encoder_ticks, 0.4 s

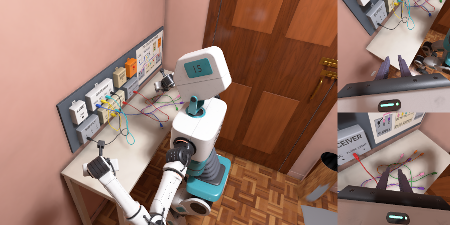R joints 126 58 -115 133 -110 100 114, 441 -343 138, 46 -47 -75, -71 -71 0, 31. L joints 137 103 -93 109 -61 104 -30, 330 419 234, 38 -45 -81, -77 -64 0, 31. Torso joints 247. Base. Camera -147 877 1117, 29 -70 -66, -90 -43 6
3476,2712,738,3565,795,3185,3342,31,3611,3219,986,3289,1353,3232,1712,31,247,0,0,2048

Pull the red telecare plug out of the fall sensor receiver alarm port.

3476,2741,731,3572,714,3056,3175,31,3611,3219,986,3289,1353,3233,1712,31,247,0,0,2048
